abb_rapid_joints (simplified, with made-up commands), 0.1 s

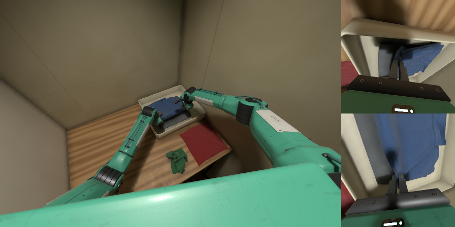R joints 61 22 -88 50 70 -49 -79, 764 -210 84, 28 10 -96, 89 35 30, 7. L joints 27 -3 -31 69 13 -64 139, 680 -17 93, 41 -27 -87, 88 38 30, 5. Torso joints 861. Base. Head -9 52. Camera 132 -13 845, 61 -9 -79, -15 -99 0
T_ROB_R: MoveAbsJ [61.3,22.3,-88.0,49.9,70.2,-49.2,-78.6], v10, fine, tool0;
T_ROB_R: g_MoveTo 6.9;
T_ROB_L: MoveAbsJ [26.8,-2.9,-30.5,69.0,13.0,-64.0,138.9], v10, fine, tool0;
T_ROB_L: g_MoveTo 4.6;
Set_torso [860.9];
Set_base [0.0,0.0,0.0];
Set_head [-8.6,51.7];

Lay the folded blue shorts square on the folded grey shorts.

T_ROB_R: MoveAbsJ [61.3,22.2,-88.0,49.7,70.3,-49.5,-78.8], v10, fine, tool0;
T_ROB_R: g_MoveTo 6.1;
T_ROB_L: MoveAbsJ [26.8,-2.9,-30.5,68.9,13.3,-64.1,138.8], v10, fine, tool0;
T_ROB_L: g_MoveTo 0.0;
Set_head [-8.5,51.8];
